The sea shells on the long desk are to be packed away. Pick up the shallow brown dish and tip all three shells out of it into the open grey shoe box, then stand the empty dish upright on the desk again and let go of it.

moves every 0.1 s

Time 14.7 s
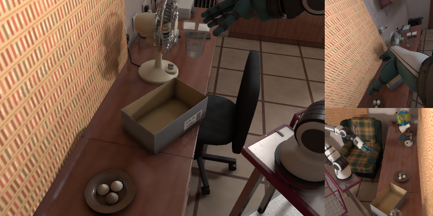C541 R530572413415552487493513599096t515488623i521606624m504606625r487607622e658548342

R501499500t500501500i500499500m500499500r500499500
R499501500501499500500t500512501i500488501m500488500r500488500
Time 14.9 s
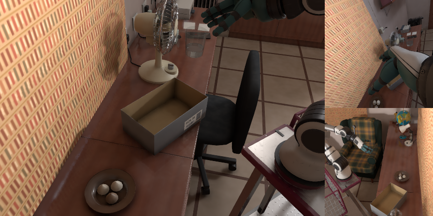C541 R530572413415552487493513599096t515488623i521605624m504606625r487606622e658548342

R496503500502498500500t500512501i500486501
R489509500504497500500t500514501i500487500m500488500r500489500
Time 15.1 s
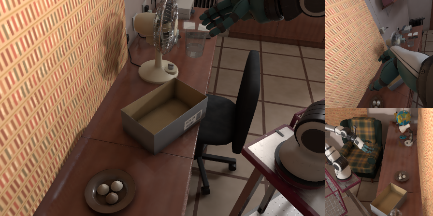C541 R529573413416552487492512599083t515498624i521595625m504597625r487597622e658547343

R483515500506495500500t500513500i500488500m500488500r500488500
R475522499508492500500t500512500i500488500m500488500r500488500
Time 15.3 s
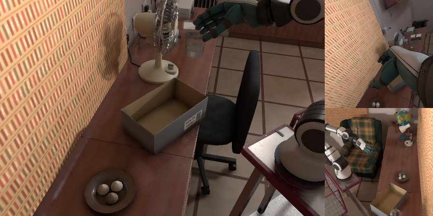C541 R524578413416553486487506599064t515507625i521585625m504588625r488588622e655545344

R468527499511490501500t500512500i500488500m500488500r500489500
R462531499512489501500t500511500i500488500m500488500r500488500
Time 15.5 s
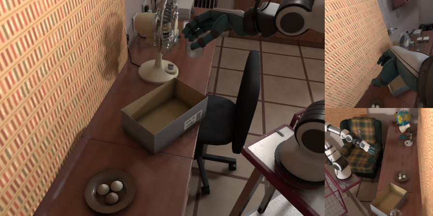C541 R519582413417554484482500598054t515512624i521580625m504582625r488583622e650541349

R460534499513489500500t500510500i500488500m500488500r500488500
R459534499514488500500t500509500i500489500m500488500r500488500
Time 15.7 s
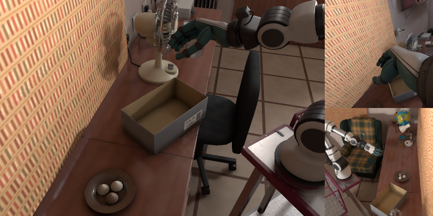C541 R510589413419555483474491596039t515519625i521572625m504574625r488575622e641535353

R459535498514488501500t500509500i500495500m500495500r500494500
R459534498513488501500t500503500i500496500m500494500r500494500
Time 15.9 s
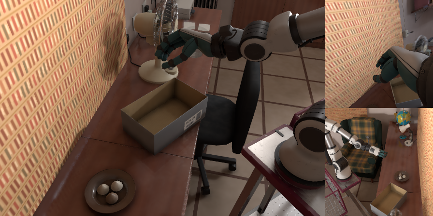C541 R501597412420557481465482592028t515524625i521566625m504568626r488569622e629531358

R458535499514488501500t500504500
R458534499514488501500t500503499i500497499m500498499
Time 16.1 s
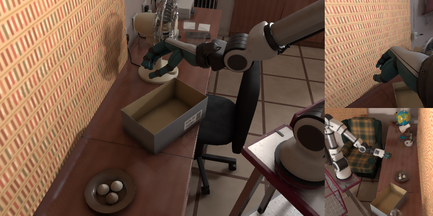C541 R490606412422560480456470585023t515527625i521565625m504565626r488566622e615528367

R458535499514488500500t501511497i500494498m500497498
R459535498514488500500t500501500i500501500m500499500
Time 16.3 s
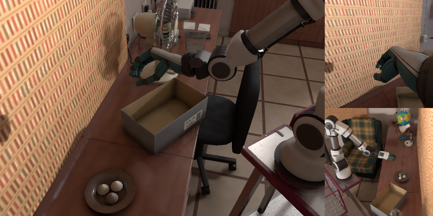C541 R483612412424562480450464579019t515530624i521562624m504565624r488565622e603526382

R460534497513487501500t500499501m500500501
R465535496513487501500i500503501
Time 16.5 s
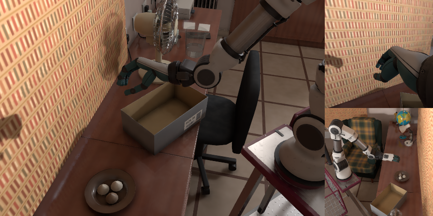C541 R473622411426564479442456568020t515530624i521564625m504565625r488565622e591529399

R473537495514488501500
R483540492514488500500e455527549
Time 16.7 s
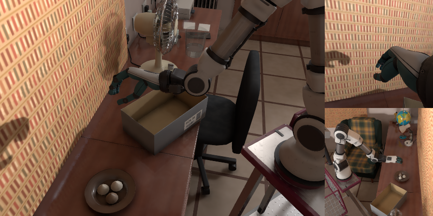C541 R467630410428566480437449558021t515529624i521565625m504565625r488565622e581533410

R495541489514488500500
R506542487514488501500
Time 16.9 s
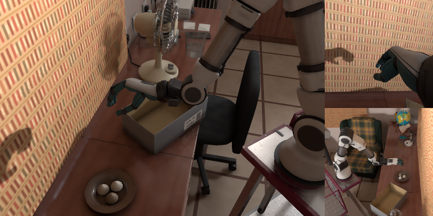C541 R467637409429568480433445550021t515529624i521564625m504565625r488565622e573539419

R515545485513487501500
R520547484513487500500
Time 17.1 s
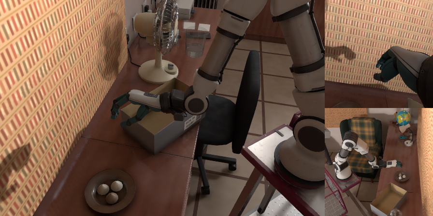C541 R470649405431570481429439535021t515529624i521564625m504565625r488565622e566544425

R523548483514488500500
R523547482514488500500e465536524
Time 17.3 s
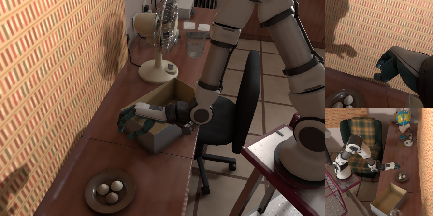C541 R475659401433572482426436522021t515529624i521564625m504565625r488565622e559551430

R522546483513488500500e467538523
R522547484513488500500e466540519
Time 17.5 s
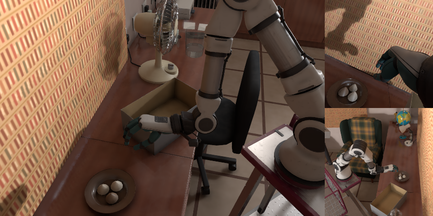C541 R479669398434574484425435510021t515529624i521564625m504565625r488565622e552559434

R522544484513488500500e467540513
R520539486512489500500e471536509
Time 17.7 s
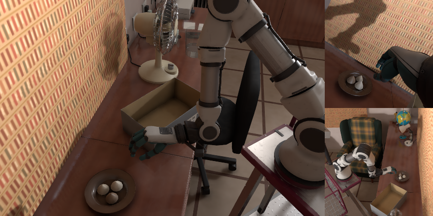C541 R482676396435575485424434500021t515529624i521564625m504565625r488565622e545567437

R516532488510491499500e477531506
R512524491507494499500e483523503
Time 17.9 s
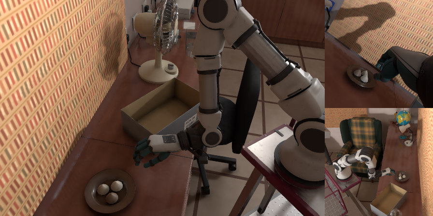C541 R486685392437576487425435488021t515529624i521564625m504565625r488565622e540574439

R508515494504496500500
R505507497502498500500
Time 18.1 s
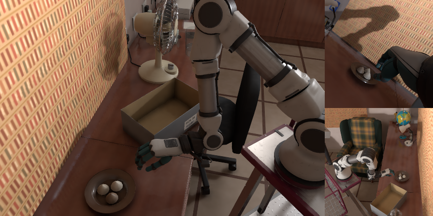C541 R487687392437576487425436486021t515529624i521564625m504565625r488565622e537577439

R502502498501499500500
hold
